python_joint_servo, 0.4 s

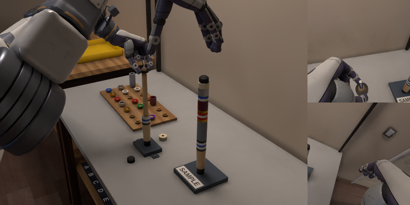R joints 127 39 -83 86 -90 97 -133, 556 -188 1226, 0 0 -100, 100 0 0, 96, tips 15 -12 123, 21 106 124, 4 106 125, -13 107 122, -28 104 102. L joints 111 65 -92 123 70 -71 100, 541 213 1037, 23 -45 -87, -89 -45 0, 12, tips 15 -29 124, 15 -65 125, 7 -45 63, -11 -42 56, -22 -42 51. Torso joints 583. Base. Camera 386 -806 1424, 16 88 -44, 98 -19 -3
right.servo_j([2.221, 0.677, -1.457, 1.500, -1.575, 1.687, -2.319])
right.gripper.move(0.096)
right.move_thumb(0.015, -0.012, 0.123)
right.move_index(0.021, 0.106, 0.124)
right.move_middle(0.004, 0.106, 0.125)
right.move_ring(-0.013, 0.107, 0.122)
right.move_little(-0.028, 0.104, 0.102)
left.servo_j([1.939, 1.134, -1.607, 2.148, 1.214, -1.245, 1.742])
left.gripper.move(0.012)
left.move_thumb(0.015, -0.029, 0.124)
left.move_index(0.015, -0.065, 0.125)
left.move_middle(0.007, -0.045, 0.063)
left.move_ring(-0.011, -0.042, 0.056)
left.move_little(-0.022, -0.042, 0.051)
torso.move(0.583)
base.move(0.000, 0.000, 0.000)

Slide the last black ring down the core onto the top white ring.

right.servo_j([2.221, 0.676, -1.457, 1.497, -1.574, 1.688, -2.320])
left.servo_j([1.748, 1.168, -1.701, 2.213, 0.947, -1.111, 1.865])
left.gripper.move(0.000)
left.move_thumb(0.016, -0.043, 0.120)
left.move_index(0.017, -0.051, 0.121)
left.move_middle(0.007, -0.045, 0.064)
left.move_little(-0.021, -0.041, 0.051)
